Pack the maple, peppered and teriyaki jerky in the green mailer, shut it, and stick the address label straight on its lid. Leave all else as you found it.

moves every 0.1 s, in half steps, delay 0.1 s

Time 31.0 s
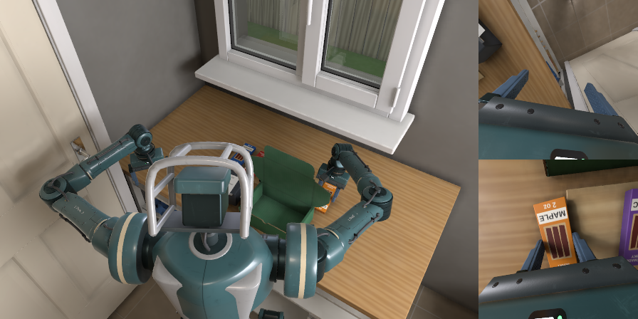C546 R568812491481597483413492548054e587738429 L408774486500600500404500473110e355728434

R502458498500496500500
R508418492500492500500
R523420471500488500500
R539444446500480500500
R553462429500474498500
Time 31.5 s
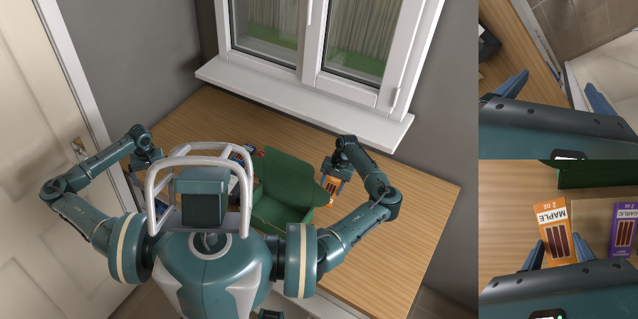C546 R573796485483597481408492539054e594732422 L408774486500600500404500473110e355728434

R556470423500472498500
R554474419500472498500
R546476418500472498500
R530480418500470498500e531482426
R514484421500470498500
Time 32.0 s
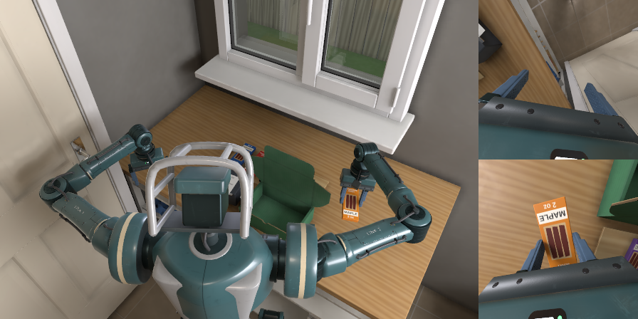C546 R586789462491597479401493512054e605728401 L408774486500600500404500473110e355728434

R494488420500472498500
R478492419500472498500
R460496420498472498500
R446498424498472498500
R439500439500472498500
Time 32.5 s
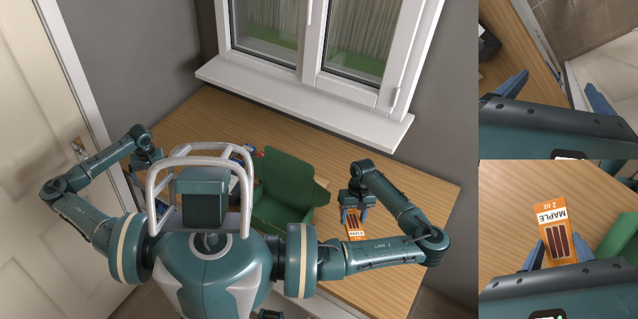C546 R578787441499597477401496485054e608727384 L408774486500600500404500472110e355728434

R434500455500472498500
R431502477498472500500
R428504497498470500500
R427504522500470498500
R426504540500472498500e477498599
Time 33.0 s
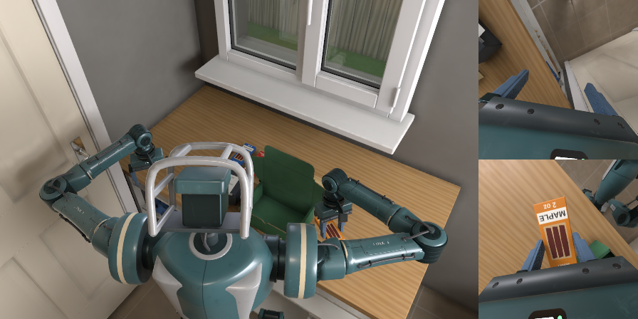C546 R559788437507597478410497457054e607728395 L408774486500600500404500473110e355728434

R427504556500472498500
R425504566500472498500
R423504568500472500500
R423504570502472500500
R423506570502472500500
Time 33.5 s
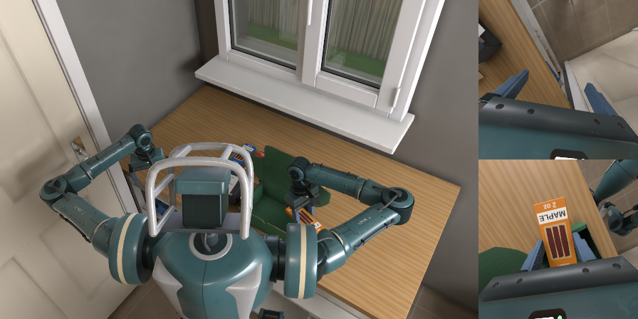C546 R538789454515597481424499435054e593729424 L408774486500600500404500473110e355728434

R423506568502472498500
R423504568502470498500
R429504563502472500500
R456502540500484500500e454494534
hold
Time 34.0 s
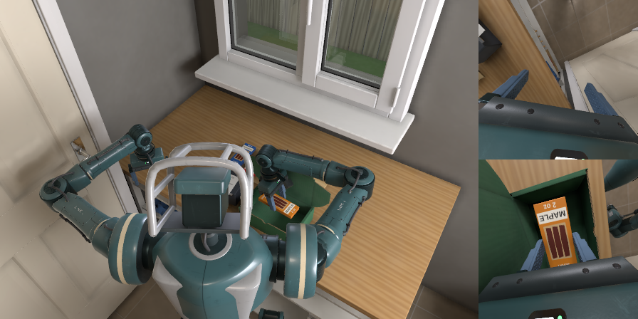C546 R519790471520597485442500418054e573729442 L408774486500600500404500473110e355728434

R502500500502500500500
hold
R500506500
R498536498
R496568494
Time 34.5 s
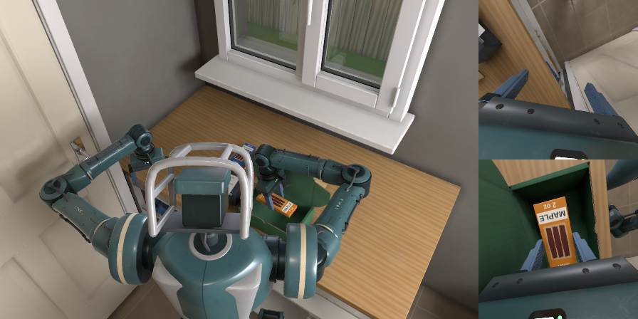C546 R519794470520597486442500418054e573731442 L408774486500600500404500473110e355728434

R496578492500498500500
R496572494
R498556498
R500538500500500500520
R500520500
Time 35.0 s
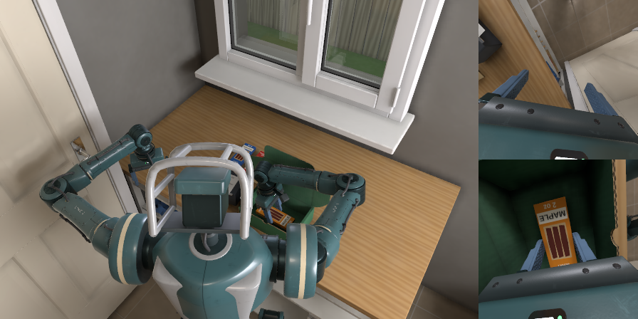C546 R518811469520597486443500418060e571740442 L408774486500600500404500472110e355728434

hold
hold
hold
hold
R500454500 L465520520492504498464
R502412498e516454497 L430538539482510497500
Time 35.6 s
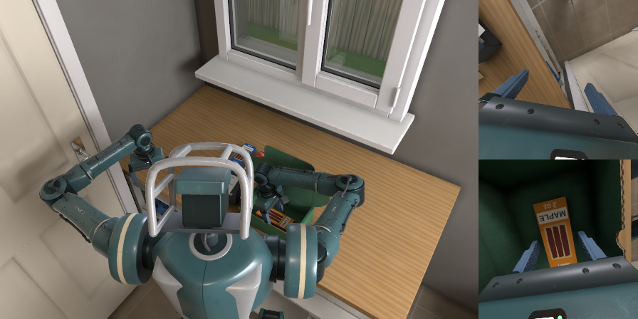C546 R518808469520597486443500418074e571738442 L406776488500600498403500474109e355729434

R510406492502498502500e524450491 L416546544480510495500
R521424479502496504500e537462478 L424542542482510495500
R540446460502494508500e560474457 L453526526
R557466443505492512500e581482432 L484508509498502500500
R565476433505490514500e588488414 L498500500
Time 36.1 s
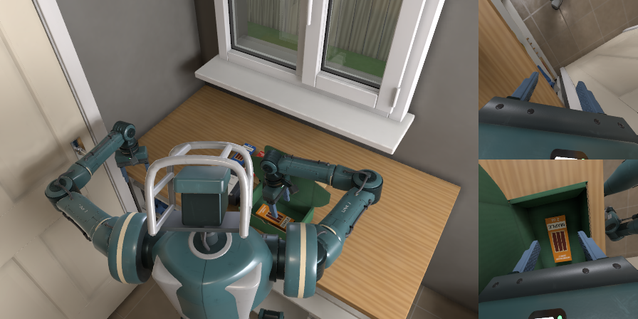C546 R527789461514598490447499415074e586729432 L390784497503599485402500480074e357731436

R567480433505490514500
R569482431505490514500
R569480431505490516500
R567480433505488516500
R567482437505488514500
